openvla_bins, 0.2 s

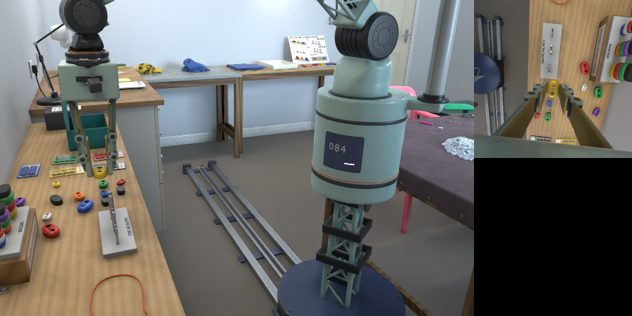R -328 16 957, -2 93 36, -95 9 -29, 33. Base. Camera 485, 0 -94 -35

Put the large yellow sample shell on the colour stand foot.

144 139 110 129 122 125 36 128 128 128
